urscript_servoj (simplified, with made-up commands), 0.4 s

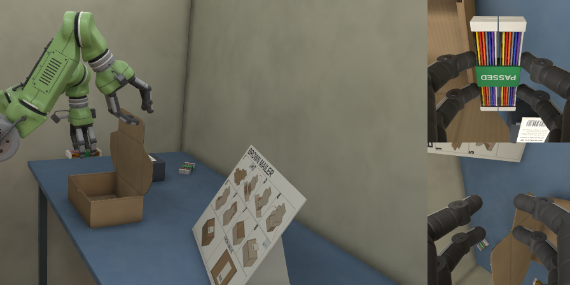R joints 4 -14 74 91 63 -147 -122, 541 -219 353, 62 1 -78, -78 0 -62, 29, tips 18 -23 147, 18 22 147, -18 22 147, -18 -22 147. L joints -6 -19 75 60 51 -138 -32, 511 161 148, 14 1 -99, 0 100 1, 38, tips 19 26 146, 18 -28 146, -18 -27 147, -18 27 147. Torso joints 712. Base. Camera 75 -1370 603, 50 83 -25, 86 -50 9
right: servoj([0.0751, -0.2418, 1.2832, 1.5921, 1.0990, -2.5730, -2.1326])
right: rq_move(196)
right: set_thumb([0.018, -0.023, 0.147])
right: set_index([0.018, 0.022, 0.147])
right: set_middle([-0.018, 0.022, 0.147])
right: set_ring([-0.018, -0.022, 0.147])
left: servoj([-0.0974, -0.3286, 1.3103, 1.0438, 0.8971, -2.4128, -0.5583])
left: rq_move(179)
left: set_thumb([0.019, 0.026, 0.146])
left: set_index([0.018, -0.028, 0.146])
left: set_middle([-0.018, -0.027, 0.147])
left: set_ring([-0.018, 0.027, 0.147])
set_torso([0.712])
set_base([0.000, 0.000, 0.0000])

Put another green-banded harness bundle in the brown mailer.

right: servoj([0.0758, -0.2420, 1.2917, 1.5864, 1.1044, -2.5778, -2.1287])
right: set_index([0.018, 0.023, 0.147])
right: set_middle([-0.018, 0.022, 0.146])
left: servoj([-0.3449, -0.2245, 1.2486, 0.9390, 0.7970, -2.3091, -0.3914])
left: rq_move(209)
left: set_thumb([0.019, 0.012, 0.142])
left: set_index([0.018, -0.007, 0.140])
left: set_middle([-0.018, -0.005, 0.139])
left: set_ring([-0.018, 0.006, 0.140])
set_torso([0.711])
set_base([0.000, 0.000, -0.0001])
